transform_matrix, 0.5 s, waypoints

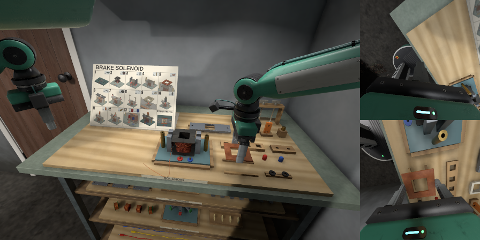R 343 -394 94, 0 0 -100, 99 -15 0, 79. L 377 193 177, 1 0 -100, 64 -77 1, 0. Base. Camera -66 -195 448, 86 -2 -50, -3 -100 0
right matrix: 0.154 0.988 0.004 0.343 0.988 -0.154 -0.002 -0.394 -0.002 0.005 -1.000 0.094; gripper: 0.079
left matrix: 0.772 0.636 0.007 0.377 0.636 -0.772 -0.004 0.193 0.002 0.007 -1.000 0.177; gripper: 0.000
base: 0.000 0.000 0.000

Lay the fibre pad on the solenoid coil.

right matrix: 0.154 0.988 0.002 0.400 0.988 -0.154 0.000 -0.282 0.000 0.002 -1.000 0.128; gripper: 0.069
left matrix: 0.772 0.636 0.007 0.377 0.636 -0.772 -0.004 0.194 0.003 0.008 -1.000 0.177
